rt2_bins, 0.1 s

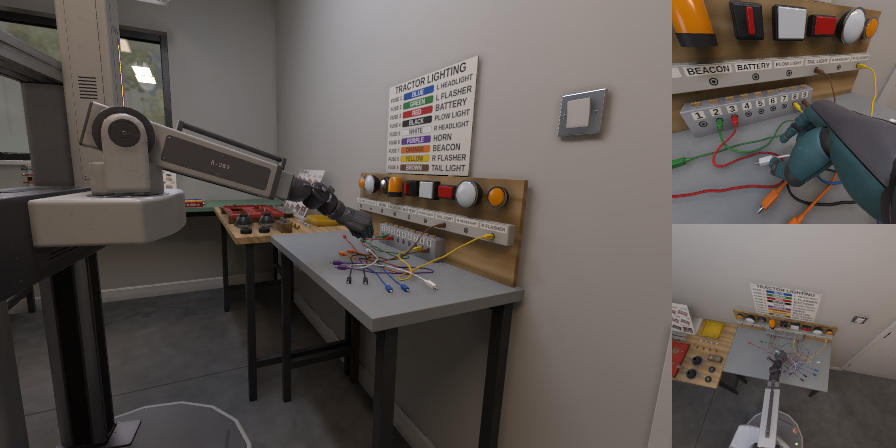R 683 205 850, 38 49 -78, 85 -51 10, 11, tips 15 26 122, 15 68 123, 6 36 87, -9 31 78, -18 32 70. Base. Camera 334 -853 1074, 23 96 -17, 97 -23 2

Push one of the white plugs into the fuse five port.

0 132 128 129 128 128 135 225 128 128 128 128 128 128 128 128 128 128 128 128 128 128 128 128 128 128
